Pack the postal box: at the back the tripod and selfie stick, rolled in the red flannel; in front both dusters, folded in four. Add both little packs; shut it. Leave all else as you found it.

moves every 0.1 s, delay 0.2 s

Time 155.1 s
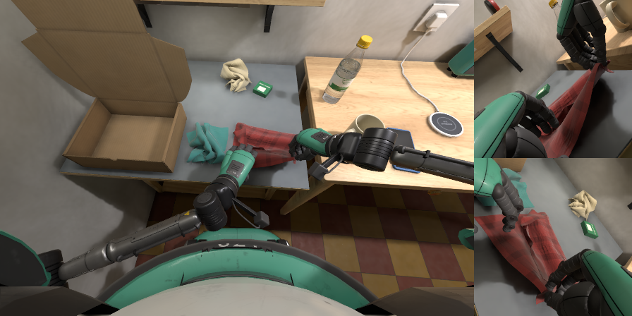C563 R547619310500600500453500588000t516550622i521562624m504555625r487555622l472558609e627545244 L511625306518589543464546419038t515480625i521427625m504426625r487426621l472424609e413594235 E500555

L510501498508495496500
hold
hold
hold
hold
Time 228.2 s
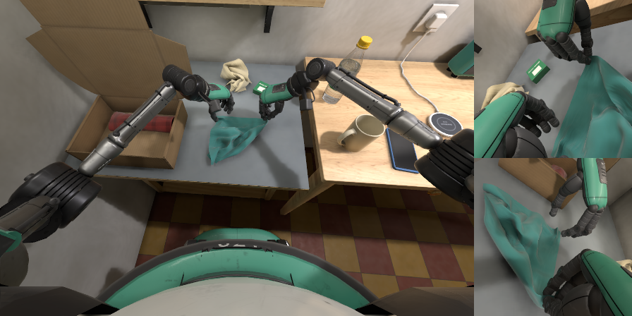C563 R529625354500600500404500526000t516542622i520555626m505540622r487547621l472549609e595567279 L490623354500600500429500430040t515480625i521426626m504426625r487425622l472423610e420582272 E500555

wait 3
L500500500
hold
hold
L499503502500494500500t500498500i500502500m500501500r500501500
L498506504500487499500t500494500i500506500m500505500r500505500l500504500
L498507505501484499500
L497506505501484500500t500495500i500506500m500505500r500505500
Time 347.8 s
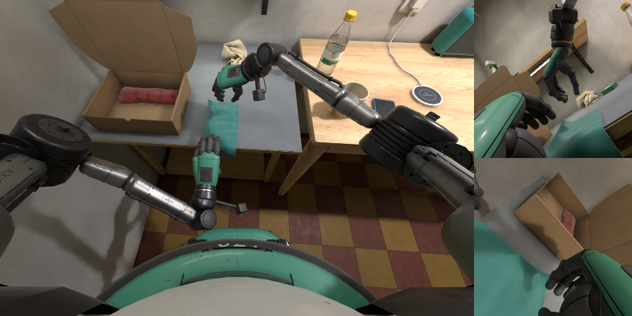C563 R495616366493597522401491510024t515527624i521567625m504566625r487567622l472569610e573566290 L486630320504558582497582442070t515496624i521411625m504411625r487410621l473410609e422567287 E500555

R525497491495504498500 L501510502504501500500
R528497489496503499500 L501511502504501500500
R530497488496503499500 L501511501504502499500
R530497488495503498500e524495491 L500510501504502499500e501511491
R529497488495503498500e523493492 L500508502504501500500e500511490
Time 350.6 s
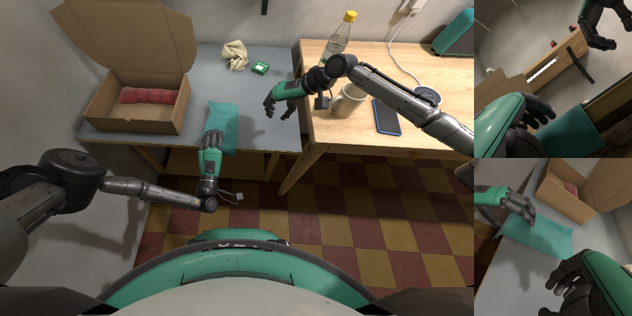C563 R535616347499600501406499534024t515527624i521567625m504566625r487567622l472569610e606562272 L487640334509544589496590456070t515496624i521411625m504411625r487410621l473410609e424579278 E500555

L500496491t500494500i500505500m500505500r500505500l499500499e492502493
L500496492500501500500t500495500i500504500m500504500r500505500l499498499e493501494
L500496492t500495500l499497498e493502494
L500495491t500495500i500504500m500503500r500507500l499502498e493502494
L500496492t500499500i500501500m500501500r500501500l499498499e494502494
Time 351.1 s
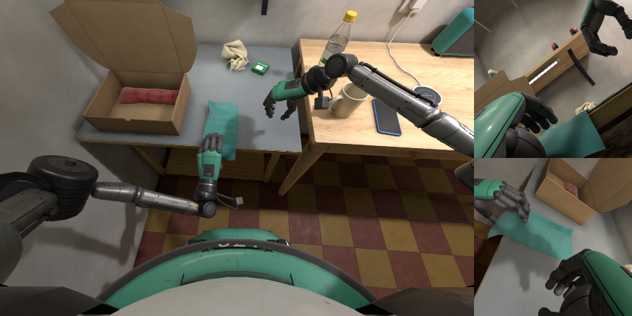C563 R535616347499600501406499534024t515527624i521567625m504566625r487567622l472569610e606562272 L487638330510544589495590456052t515487624i521420625m504420625r487420621l474418611e420580275 E500555

L500497495t500494500i500504500m500502500r500504500l499500498
Lt500501500i500499500m500499500r500498500l499500499
Lm500499500l500501499
Lm500499500l500501500
hold
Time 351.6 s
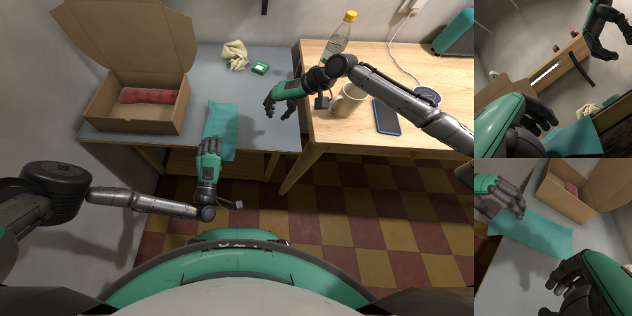C563 R535616347499600501406499534024t515527624i521567625m504566625r487567622l472569610e606562272 L487636327510544589495590456045t515483624i521423625m504422625r487423621l472418609e418581273 E500555

Lt500497500i500504500m500504500r500504500l500504500
L500499499t500495500i500505500m500505500r500505500l500505500
L500499498i500505500m500505500r500505500
L500499497501500500500t500496500i500505500m500505500r500505500l500505500
L500499497t500496500i500505500m500505500r500505500l500505500
L500499497i500505500m500505500r500505500l500505500
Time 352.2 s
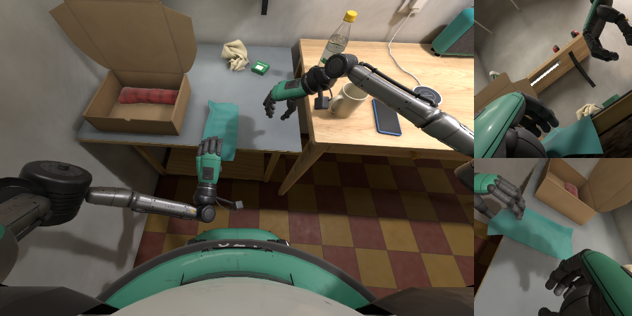C563 R535616347499600501406499534024t515527624i521567625m504566625r487567622l472569610e606562272 L487636327510544589495590456040t515481624i521426625m504426625r487426622l473423609e418581273 E500555

L499499497t500496500i500505500m500505500r500505500l500505500
L500499497t500496500i500505500m500505500r500505500l500505500
L500499497i500505500m500505500r500505500l500505500
L500499497t500496500i500505500m500505500r500505500l500505500
Lt500496500i500505500m500505500r500505500l500505500
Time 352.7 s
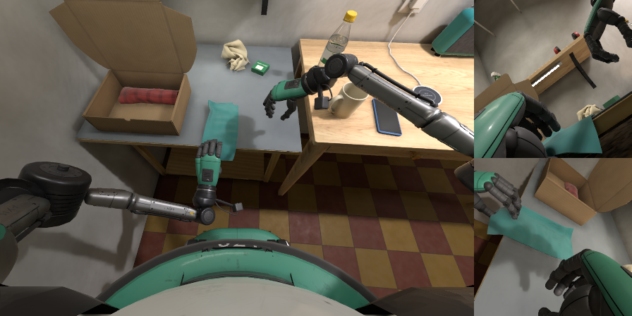C563 R535616347499600501406499534024t515527624i521567625m504566625r487567622l472569610e606562272 L487636325510543590495590457028t515476624i521434625m504433625r487434622l473431609e417581272 E500555

L500499498t500496500i500505500m500505500r500505500l500505500
L500499497t500496500i500505500m500505500r500505500l500505500
Lt500496500i500506500m500505500r500505500l500505500
Lt499495500i500506500m500505500r500505500l500505500
Lt499495500i500506500m500505500r500505500l500505500
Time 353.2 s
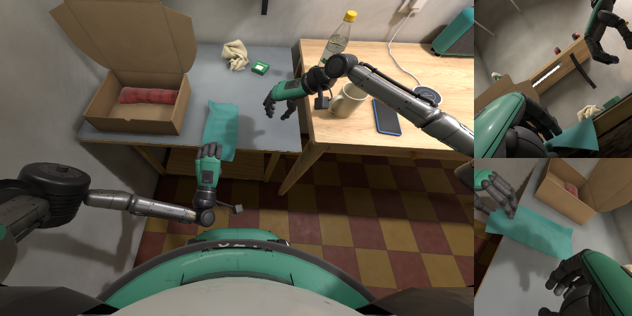C563 R535616347499600501406499534024t515527624i521567625m504566625r487567622l472569610e606562272 L487635324510543590495590457015t516471624i521441626m504441625r487441622l473438609e417581272 E500555

Lt500495500i500506499m500506500r500505500l500505500
Lt500495500i500506499m500506500r500505500l500505500
L500500500t500495500i500506499m500506500r500505500l500505500
Lt500494500m500505499r500504500l500505500
Lt500492499
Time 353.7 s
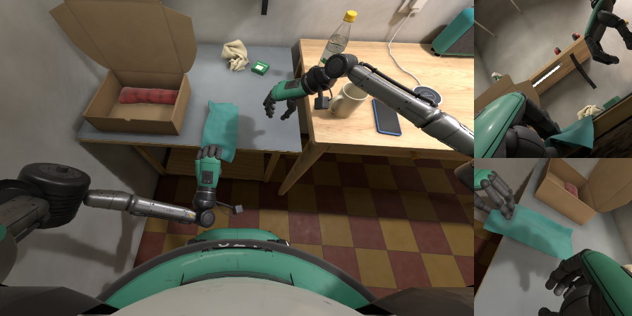C563 R535616347499600501406499534024t515527624i521567625m504566625r487567622l472569610e606562272 L487635324510543590495590457002t515465625i521449626m504448626r487449622l473446609e417581272 E500555

Lt501491497m500504498
Lt502480493i499510496m501507497
Lt503470487i498516493m501509495
Lt504468485i498517492m501509495
hold
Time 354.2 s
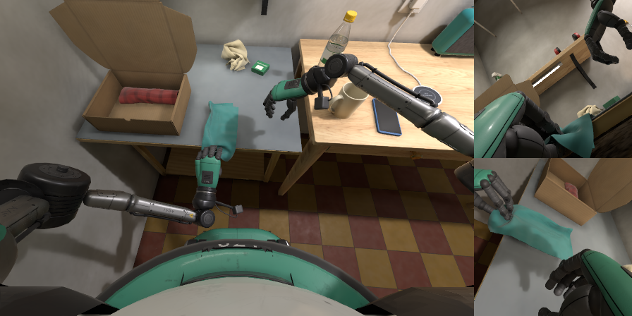C563 R535616347499600501406499534024t515527624i521567625m504566625r487567622l472569610e606562272 L487635324510543590495590457000t515464625i521450625m504452626r487453622l473451609e417581272 E500555

hold
hold
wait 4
L500491501496500500500
L499483501492500500500
L499479502490500501500
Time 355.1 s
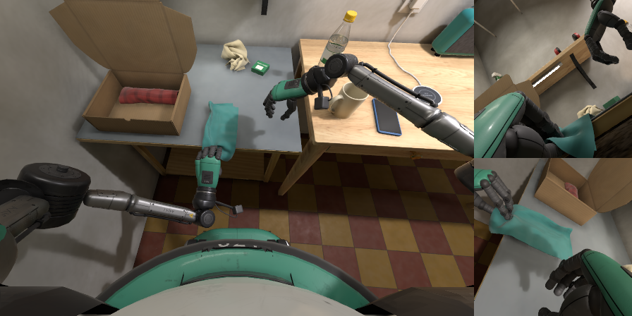C563 R535616347499600501406499534024t515527624i521567625m504566625r487567622l472569610e606562272 L487635324510543590495590457000t514463625i520450625m504453626r487453622l473451609e417581272 E500555

L500479502491500501500
L500479502491500501500e486484505
L500480502491500501500e487484505
L500480503491500501500e488485503
L500480504492499500500e489486502
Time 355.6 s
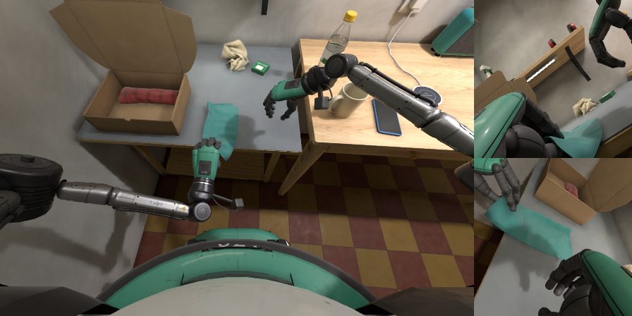C563 R535616347499600501406499534024t515527624i521567625m504566625r487567622l472569610e606562272 L486626325509558581494582443000t514463625i520450625m504453626r487453622l473451609e408573274 E500555

L500479505493499500500e491486503
L501479507493500501500
L500480509492500501500
L500480510492500500500
L500480511492499500500
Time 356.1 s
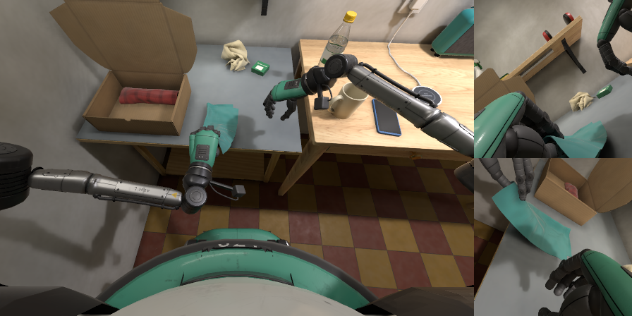C563 R535616347499600501406499534024t515527624i521567625m504566625r487567622l472569610e606562272 L486616327507569572493572431000t514463625i520450625m504453626r487453622l473451609e403565276 E500555

L501480511492499501500
L501480511493500501500
L500480512493500501500e497484507
L500481512492500501500
L500482511492500500500
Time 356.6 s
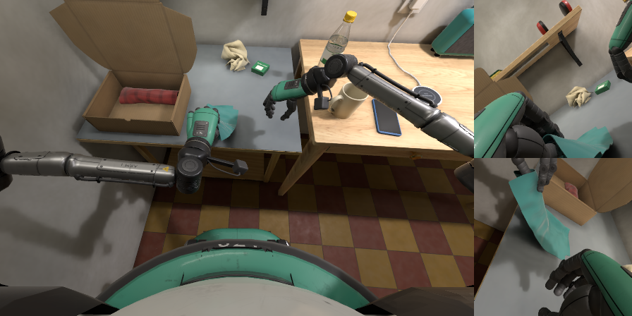C563 R535616347499600501406499534024t515527624i521567625m504566625r487567622l472569610e606562272 L487606332506579561493561421000t514463625i520450625m504453626r487453622l473451609e399559277 E500555

L500482510494499500500
L500482510495499500500
L500483511495500500500
L500484512495500501500
L500484512496500501500
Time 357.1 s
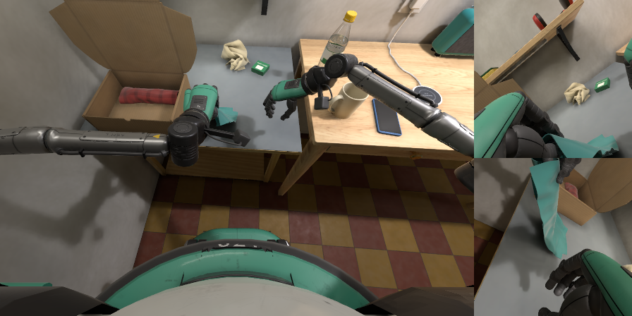C563 R535616347499600501406499534024t515527624i521567625m504566625r487567622l472569610e606562272 L487596338505586551493551414000t514463625i520450625m504453626r487453622l473451609e399552280 E500555

L500484512496500500500e502487506
L500485512495499500500
L500485511495499500500
L499485511495500500500
L499484511496500501500
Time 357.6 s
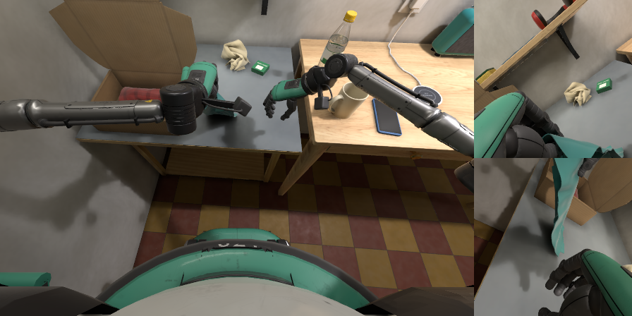C563 R535616347499600501406499534024t515527624i521567625m504566625r487567622l472569610e606562272 L487588344504590543493543410000t514463625i520450625m504453626r487453622l473451609e399545283 E500555

L500484510496500501500
L500484509495500500500
L500484508495499500500
L500484507496499500500
L499483507497500500500
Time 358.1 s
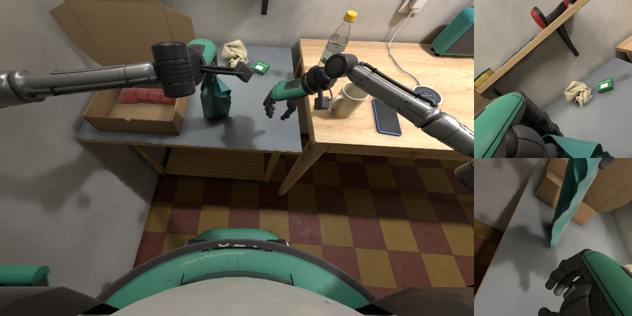C563 R535616347499600501406499534024t515527624i521567625m504566625r487567622l472569610e606562272 L486581349503594535493535407000t514463625i520450625m504453626r487453622l473451609e400541285 E500555

L497483506497500500500e500488502
L495482504498500500500
L494482504498500501500
L494482504497500501500
L494482503
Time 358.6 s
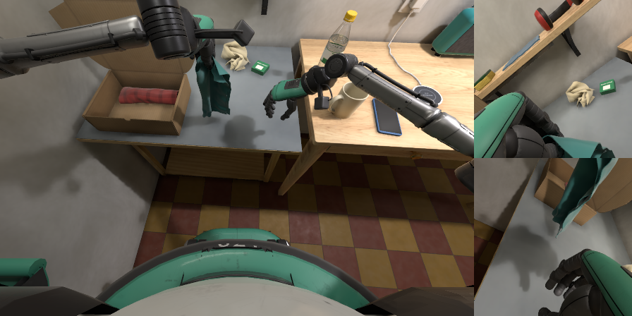C563 R535616347499600501406499534024t515527624i521567625m504566625r487567622l472569610e606562272 L485572352503596529493529405000t514463625i520450625m504453626r487453622l473451609e401535286 E500555

L496489501499500500500
hold
L500499500
hold
hold
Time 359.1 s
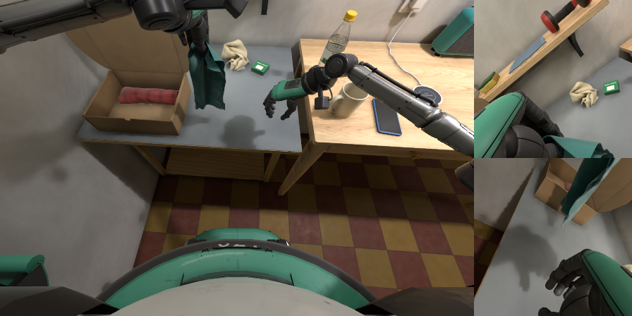C563 R535616347499600501406499534024t515527624i521567625m504566625r487567622l472569610e606562272 L483565354502597526493526404000t514463625i520450625m504453626r487453622l473451609e400533286 E500555

hold
hold
hold
hold
hold
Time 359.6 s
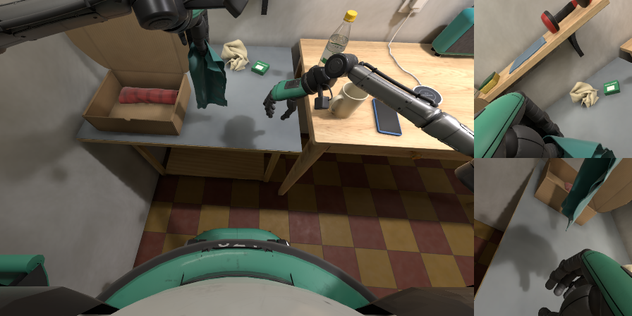C563 R535616347499600501406499534024t515527624i521567625m504566625r487567622l472569610e606562272 L483565354502597526493526404000t514463625i520450625m504453626r487453622l473451609e400533286 E500555

hold
hold
hold
hold
hold
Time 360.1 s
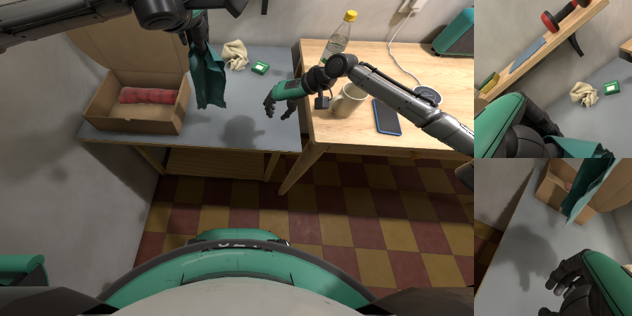C563 R535616347499600501406499534024t515527624i521567625m504566625r487567622l472569610e606562272 L483565354502597526493526404000t514463625i520450625m504453626r487453622l473451609e400533286 E500555

L494494503
L487488506499500500500
L483485507
L482486506
L482487506499500500500
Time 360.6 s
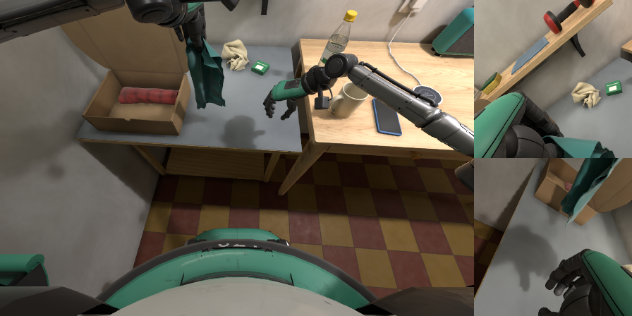C563 R535616347499600501406499534024t515527624i521567625m504566625r487567622l472569610e606562272 L481563355502597526493526404000t514463625i520450625m504453626r487453622l473451609e399532285 E500555

L481489507
L479492507e490494490
L478495507
L476497507499499500500
L474499506
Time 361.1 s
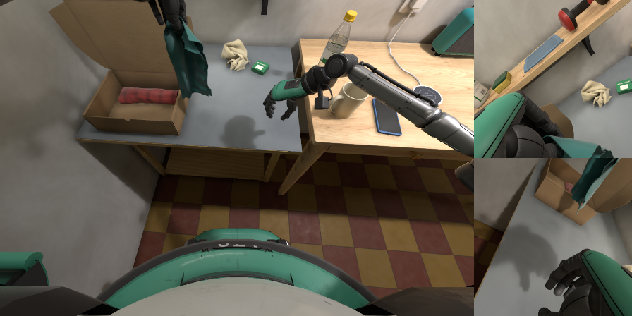C563 R535616347499600501406499534024t515527624i521567625m504566625r487567622l472569610e606562272 L470557359502597524493524403000t514463625i520450625m504453626r487453622l473451609e394529280 E500555

L470500506
L468500506
L466500507499500500500
L464500507
L463499506
